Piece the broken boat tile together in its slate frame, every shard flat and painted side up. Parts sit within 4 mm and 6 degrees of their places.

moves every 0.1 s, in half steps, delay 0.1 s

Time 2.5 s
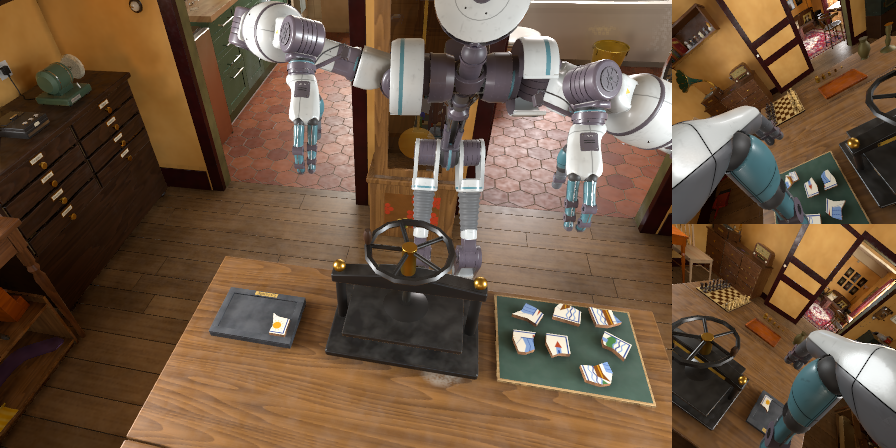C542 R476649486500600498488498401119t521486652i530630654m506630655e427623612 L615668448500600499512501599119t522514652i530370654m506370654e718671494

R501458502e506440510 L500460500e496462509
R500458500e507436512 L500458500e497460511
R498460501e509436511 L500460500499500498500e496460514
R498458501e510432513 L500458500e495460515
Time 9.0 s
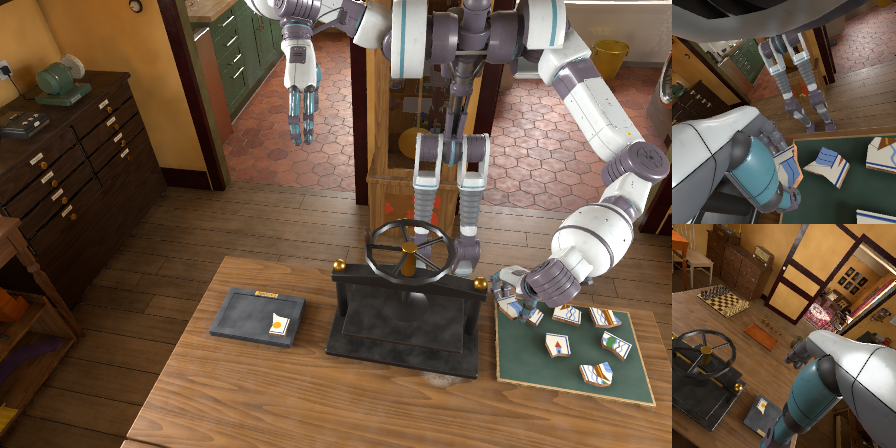C542 R476631485501600500488500401119t521486652i530630654m506630655e434585617 L602755450502600499537499407063t521484653i530402654m506400654e685687498

L445482617503418505500e597532571
L438492612501420506500
L427494598501422506500
L420498585501426506500
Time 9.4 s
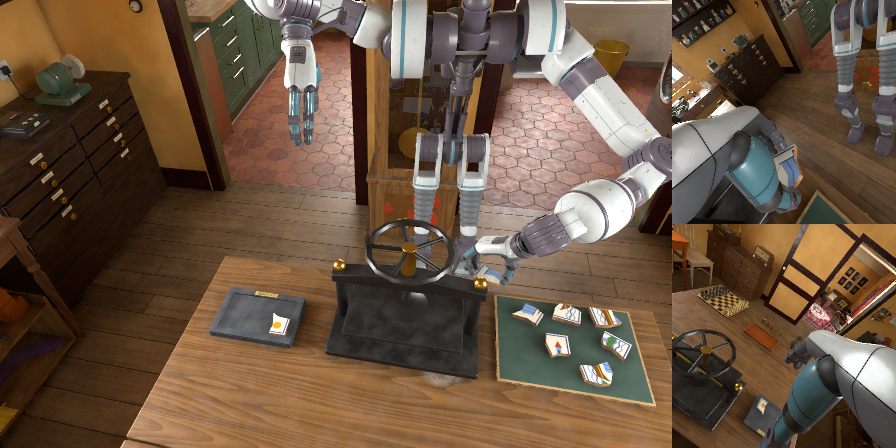C542 R476631485501600499488500401119t521486652i530630654m506630655e434584617 L591750474502600499582498443063t521484653i530402654m506400654e705693512

L410502568500430504500
L402502550500434504500
L410502531499446505500
L431500517499462505500
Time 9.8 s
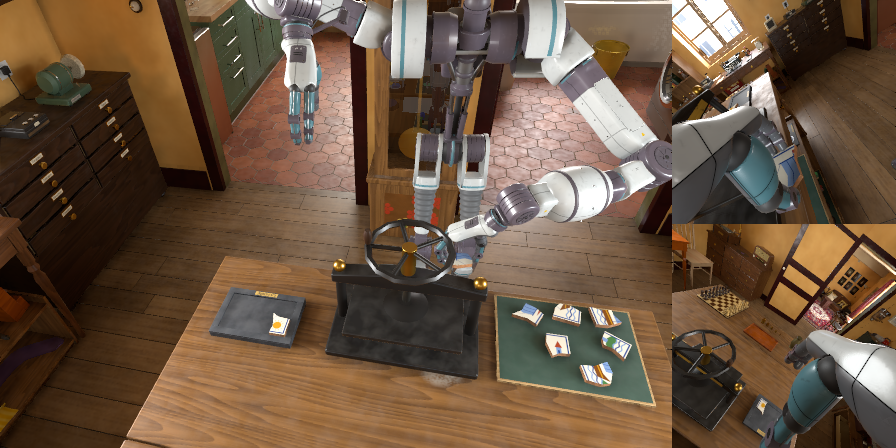C542 R476630485500600499488500401119t521486652i530630654m506630655e434584617 L573750488501600500600499491063t521484653i530402654m506400654e705700517

L461500504498480504500
L484500500499492503500
hold
L501500502
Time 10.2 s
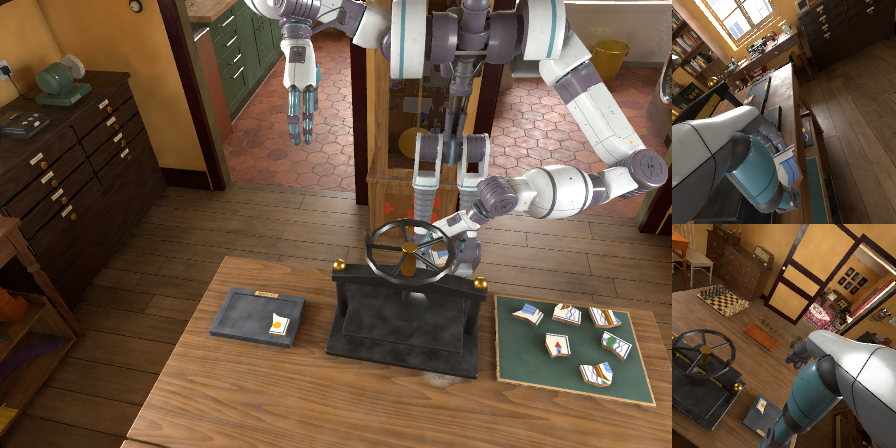C542 R476630485500600499488500401119t521486652i530630654m506630655e434584617 L563750490499600499600501510063t521484653i530402654m506400654e699706517

hold
L500500500 B500498500
B499494500
B499488500
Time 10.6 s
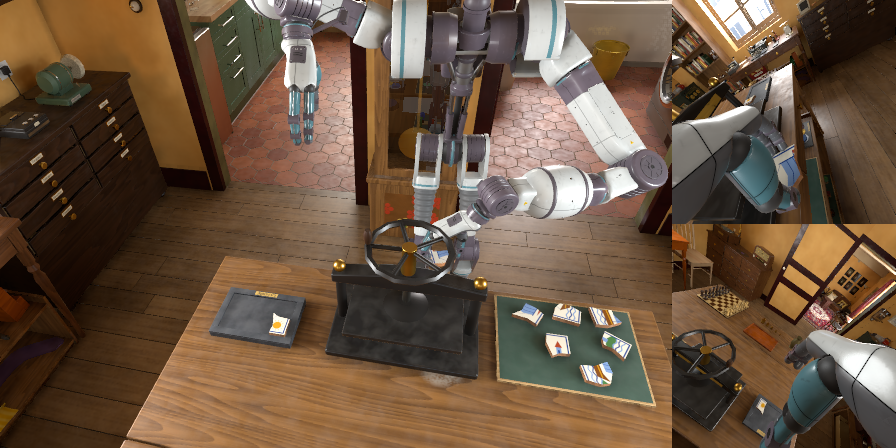C542 R476630485500600499488500401119t521486652i530630654m506630655e434584617 L563750490498600499600502510063t521484653i530402654m506400654e700706518

B498483500
B498478500
B497474500
B497470500
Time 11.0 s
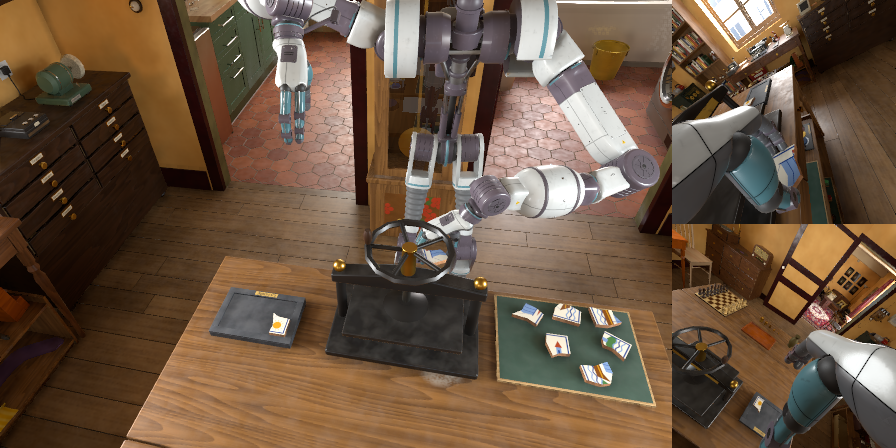C542 R470630486500600500488500401119t521486652i530630654m506630655e427584618 L557750492498600500600502510063t521484653i530402654m506400654e693706519

B496467500
B496465500
B496463500
B496462499
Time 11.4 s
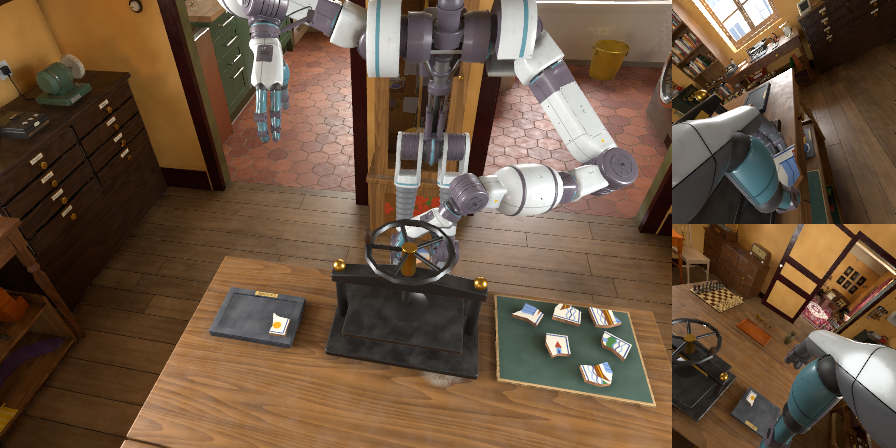C542 R456630490500600500488500401119t521486652i530630654m506630655e414584622 L543750495498600500600502510063t521484653i530402654m506400654e680706522

B496462499
B496463500
B496465500
B496468500
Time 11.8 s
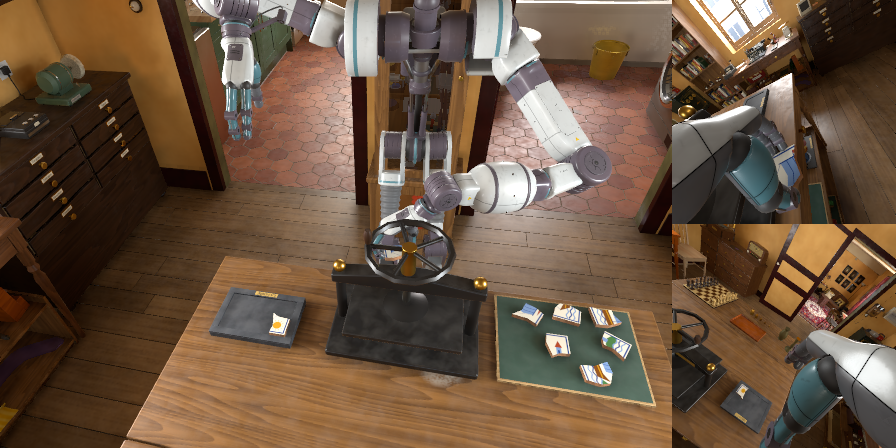C542 R440631494500600499488500401119t521486652i530630654m506630655e398584626 L527750499499600499600501510063t521484653i530402654m506400654e664706526

B497471500
B497474500
Lt501489499 B497478500
B498482500
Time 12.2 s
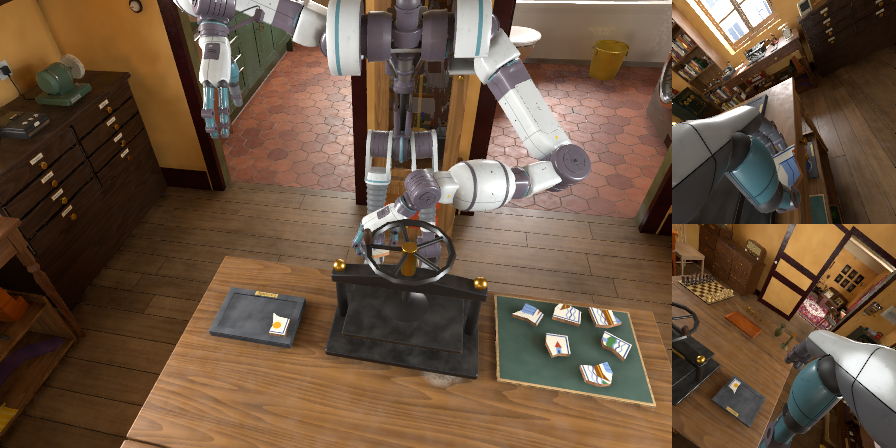C542 R427630497500600499488499401119t521486652i530630654m506630655e386584629 L515750502499600499600501510063t521484653i530402654m506400654e651706529

B499488500
B500493500
hold
hold
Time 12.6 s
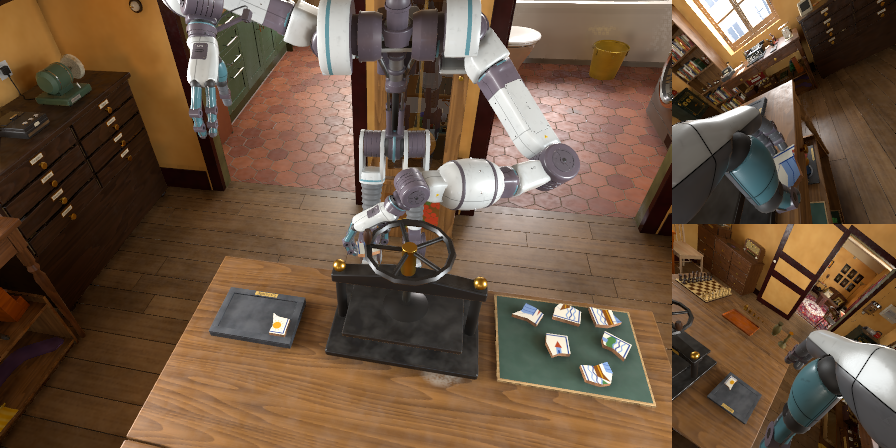C542 R421631498501600499488499401119t521486652i530630654m506630655e380584630 L509750503499600499600501510063t522484653i530402654m506400654e646706530

hold
hold
hold
hold
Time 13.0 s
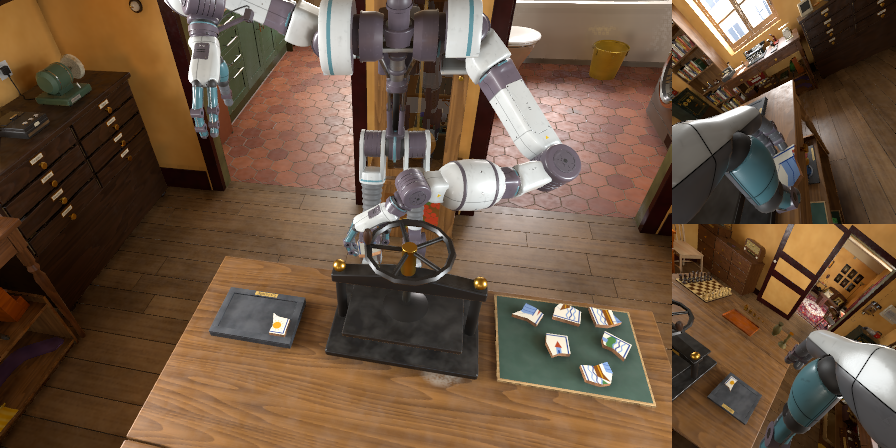C542 R423630498500600500488500401119t521486652i530630654m506630655e380584630 L510750503498600499600502510063t522484653i530402654m506400654e646706530

hold
hold
hold
L488500503500492500500
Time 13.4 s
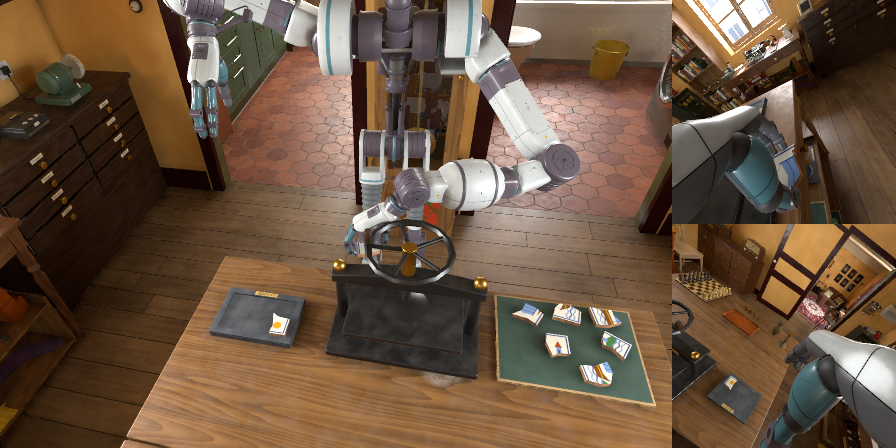C542 R422631498500600500488500401119t521486652i530630654m506630655e380584630 L509750503499600499600501510063t522484653i530402654m506400654e646706530

L469500502500482500500
L437502495500470500500
L409502483497458499500
L393504467497450499500
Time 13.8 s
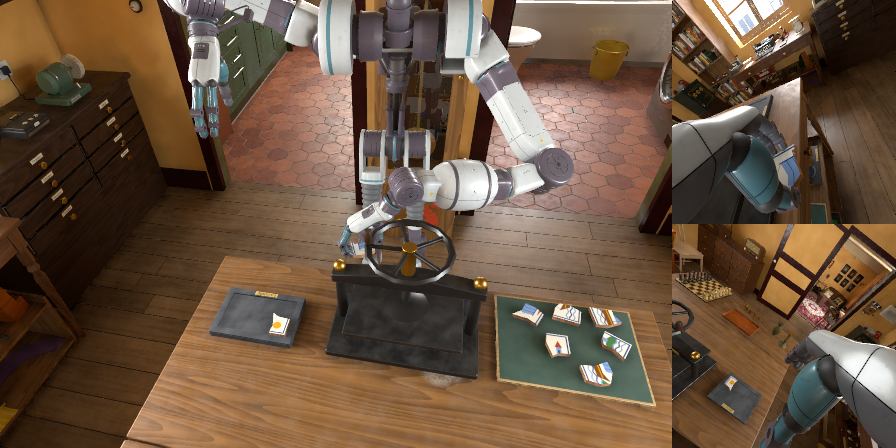C542 R422630498500600499488500401119t521486652i530630654m506630655e380584630 L503750502499600500598501522063t522484653i530402654m506400654e640710530

L389504451498448501500
L392502437498450501500
L400504431496452500500
L403506424496454500500
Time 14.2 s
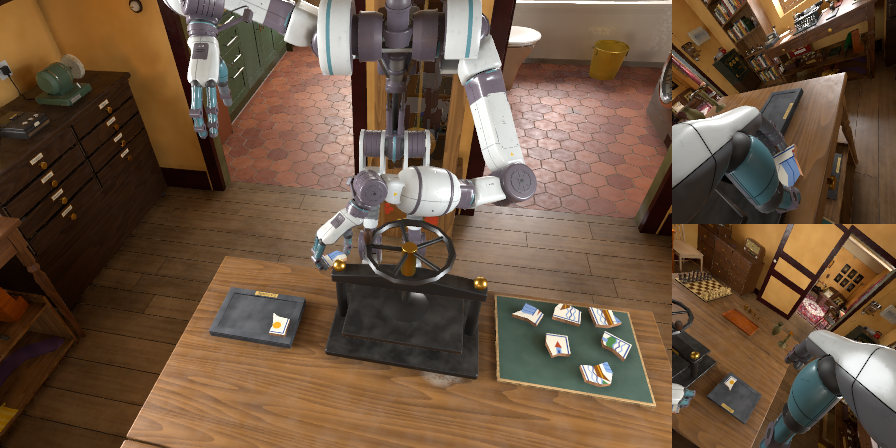C542 R422630498500600500488500401119t521486652i530630654m506630655e380584630 L480752493499600500583501555063t522484653i530402654m506400654e614719528

L406506420496454500500e375502491
L406506418496456500500e375490491
L408508417496456500500e372484495
L408512417496456500500e374468490
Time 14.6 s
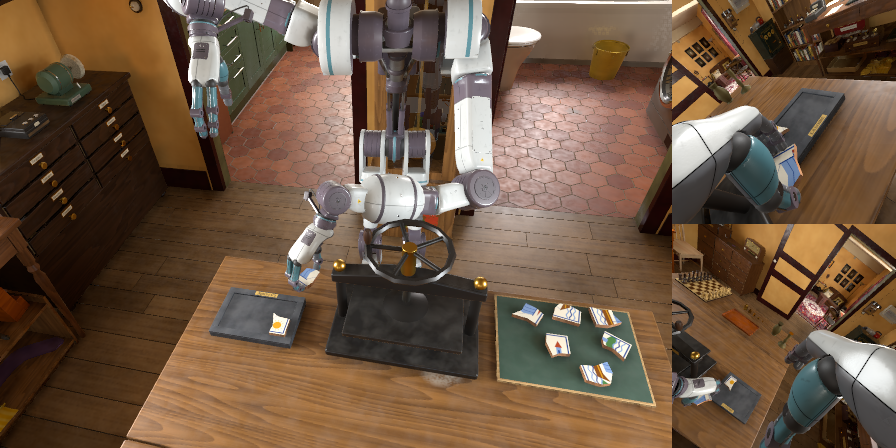C542 R422630498500600500488500401119t521486652i530630654m506630655e380584630 L461753477500600500561500579063t522484653i530402654m506400654e587720526

L412514419496458500500e383434466
L417512421496460500500e392406454
L425514426496462500500e396400460
L444514442497470502500e411420478
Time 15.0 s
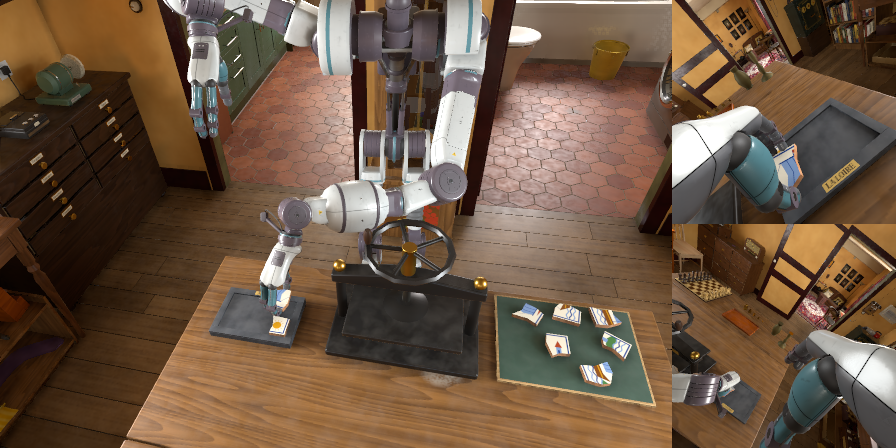C542 R422630498500600500488500401119t521486652i530630654m506630655e380584630 L442756460501600499534500594063t522484653i530402654m506400654e562707520

L461510460497480502500e435444491
L480500477497490502500e466468497
L493498492
hold
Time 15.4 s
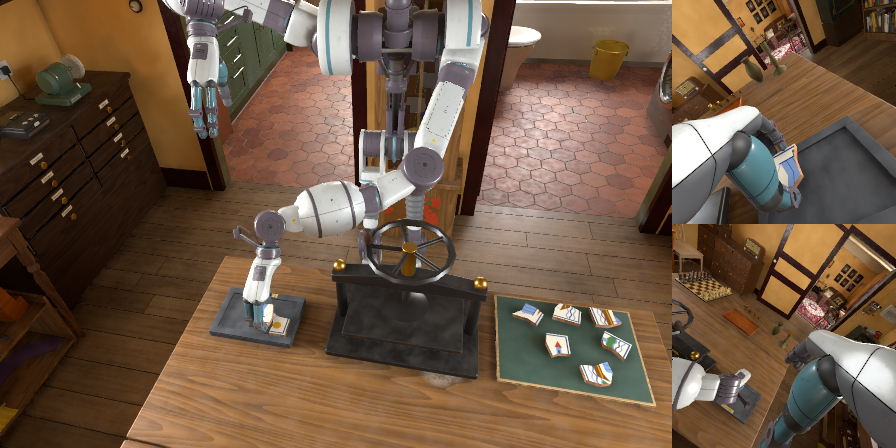C542 R422631498500600500488500401119t521486652i530630654m506630655e380584630 L433759451501600499519501598063t522484653i530402654m506400654e547694518

L502500499498500501500
L499502498
L496514498e495490496
L494524494500502500500e492482493
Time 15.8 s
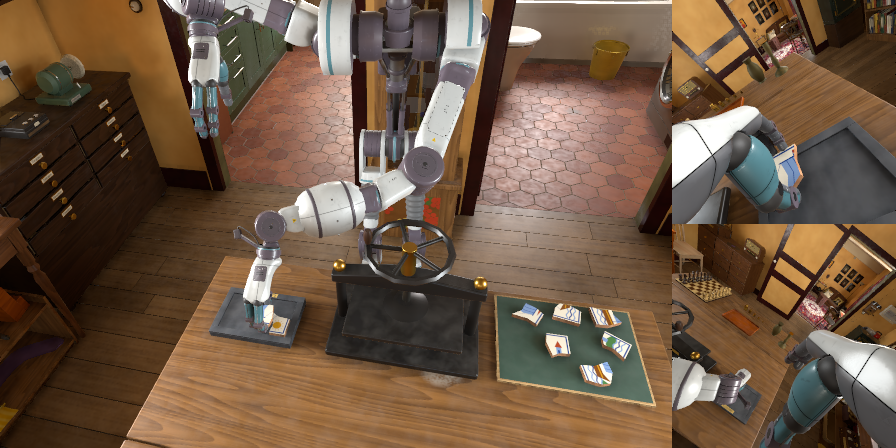C542 R422630498500600499488500401119t521486652i530630654m506630655e380584630 L433759450500600498518502598063t522484653i530402654m506400654e547694518

L497524495497502499500e494486494
L499520498494500501500e501494495
L502516503492500502500e506496494
L503512501492500502500t500492500i500505500m500504500e509496495
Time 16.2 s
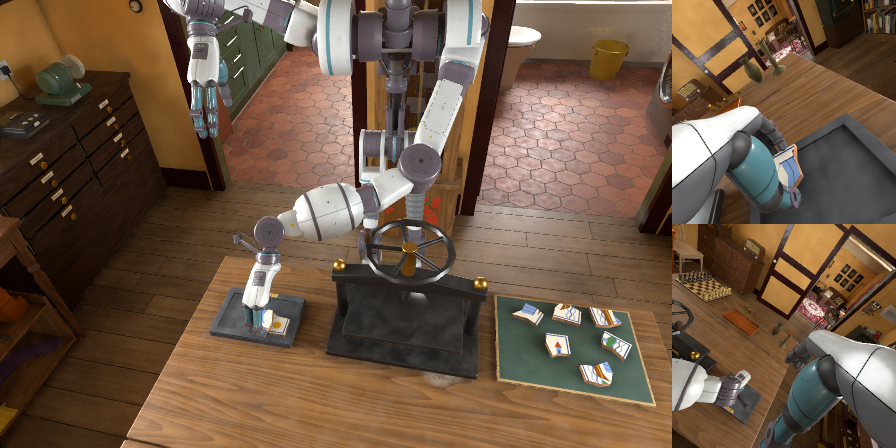C542 R422631498500600500488500401119t521486652i530630654m506630655e380584630 L432764450500600496519504598063t522484653i530402654m506400654e546692517

L500506500t500497500i500502500m500501500e503496498
Lt500501500i500499500m500499500
hold
L500500500t500501500i500499500m500499500
